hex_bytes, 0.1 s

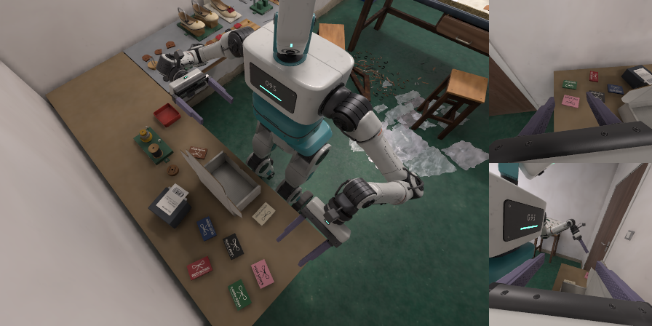R -133 639 549, 71 16 -69, -68 -13 -72, 128. L 99 761 110, -61 67 -42, -66 -14 74, 79. Base. Camera 990, -5 88 47, 100 5 0

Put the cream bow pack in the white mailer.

80080080080080080000076D8B38BC8037687F161E800800800
